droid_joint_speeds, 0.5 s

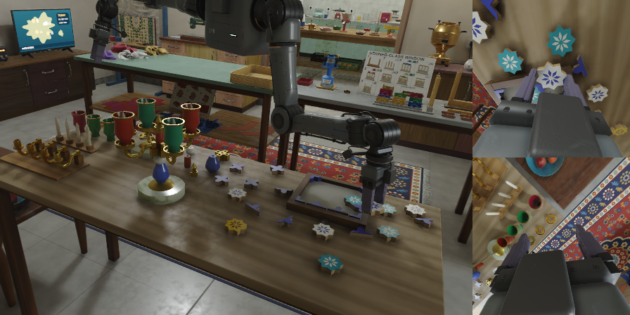R joints 111 92 -104 121 -82 -7 130, 405 -474 296, 31 -3 -95, -19 -98 -3, 94. L joints 2 9 89 97 -16 -101 18, 70 704 71, -2 10 -100, 100 5 -1, 57. Torso joints 454. Base. Camera 953 1133 605, -59 -69 -42, -78 63 6

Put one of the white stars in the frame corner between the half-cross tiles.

[0.00, 0.00, 0.00, 0.00, 0.00, 0.00, 0.00, 0.00, 0.06, -0.18, -0.04, 0.16, 0.03, -0.15, 0.02, 0.45, 0.000, 0.000, 0.000, 0.000]
